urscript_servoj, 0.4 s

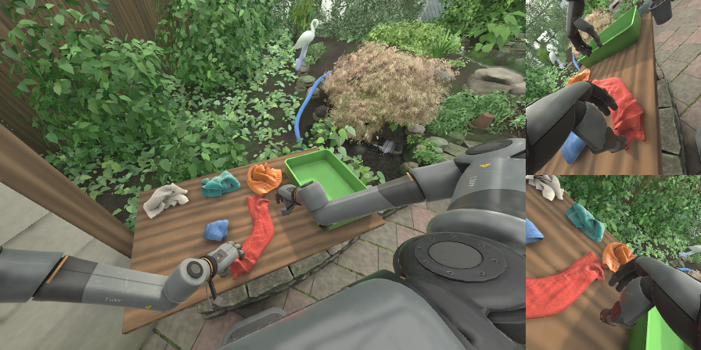R joints 50 84 -98 125 5 -41 97, 469 -239 133, -1 0 -100, 100 9 -1, 45, tips 16 16 124, 26 77 125, 6 78 125, -15 78 121. L joints 71 48 -129 118 -24 -37 106, 340 11 75, 4 -4 -100, -58 82 -5, 49, tips 16 -14 123, 27 -80 125, 6 -80 125, -16 -80 121. Torso joints 772. Base. Camera 125 -26 747, 64 -23 -73, -33 -94 0
servoj([0.8681, 1.4594, -1.7060, 2.1785, 0.0850, -0.7210, 1.6925]) # right
rq_move(136) # right
set_thumb([0.016, 0.016, 0.124]) # right
set_index([0.026, 0.077, 0.125]) # right
set_middle([0.006, 0.078, 0.125]) # right
set_ring([-0.015, 0.078, 0.121]) # right
servoj([1.2458, 0.8348, -2.2542, 2.0662, -0.4118, -0.6401, 1.8563]) # left
rq_move(125) # left
set_thumb([0.016, -0.014, 0.123]) # left
set_index([0.027, -0.080, 0.125]) # left
set_middle([0.006, -0.080, 0.125]) # left
set_ring([-0.016, -0.080, 0.121]) # left
set_torso([0.772])
set_base([0.000, 0.000, 0.0000])

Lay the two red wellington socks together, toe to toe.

rq_move(135) # right
set_thumb([0.017, 0.017, 0.124]) # right
set_ring([-0.015, 0.077, 0.121]) # right
servoj([1.1755, 0.7913, -2.2268, 1.9869, -0.4255, -0.6469, 1.8687]) # left
rq_move(124) # left
set_index([0.026, -0.080, 0.125]) # left
set_middle([0.006, -0.079, 0.125]) # left
set_ring([-0.015, -0.079, 0.121]) # left
set_base([0.000, 0.000, -0.0001])
